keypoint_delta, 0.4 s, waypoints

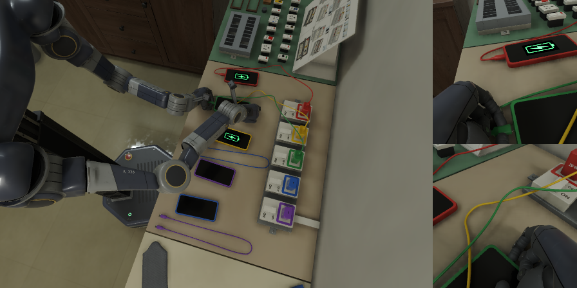R 84 918 507, -21 89 40, 98 16 15, 15, tips 19 30 103, 16 76 108, 6 44 66, -10 42 58, -22 41 53. L -51 923 546, 48 88 -5, -7 -2 -100, 0, tips 14 -37 104, 18 -58 108, 7 -45 62, -10 -43 56, -22 -42 51. Base. Camera 920, -4 93 36, 100 4 0

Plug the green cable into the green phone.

R492511504501500499491500498t498498502i502489498m500500498r500500500l500501499 L506503498501499494502499503t507479486i505524483m500501500r500500500l500500500 B500500500
